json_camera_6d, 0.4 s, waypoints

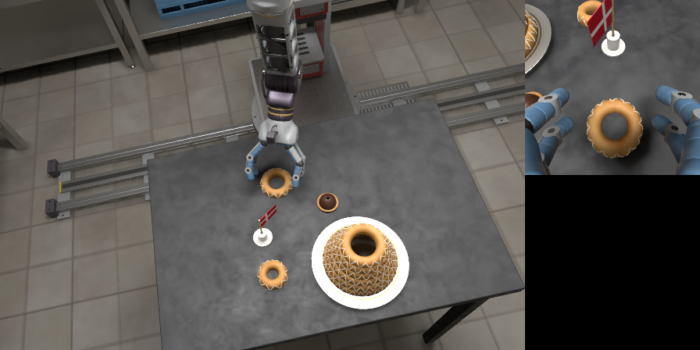R 30 4 1159, -7 93 37, -97 -15 19, 94, tips 18 -55 147, 18 55 146, -18 55 147, -18 -55 147. Camera 1075, -10 -49 -87
{"arm": {"position": [0.030, 0.004, 1.159], "rotation": [-0.234, 0.343, -0.910, -0.969, -0.154, 0.192], "gripper": 0.094, "thumb": [0.018, -0.055, 0.147], "index": [0.018, 0.055, 0.146], "middle": [-0.018, 0.055, 0.147], "ring": [-0.018, -0.055, 0.147]}}

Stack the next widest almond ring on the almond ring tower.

{"arm": {"position": [0.031, 0.012, 1.181], "rotation": [-0.244, 0.343, -0.907, -0.967, -0.160, 0.199], "gripper": 0.094, "thumb": [0.019, -0.056, 0.147], "index": [0.018, 0.055, 0.146], "middle": [-0.018, 0.055, 0.147], "ring": [-0.018, -0.055, 0.147]}}
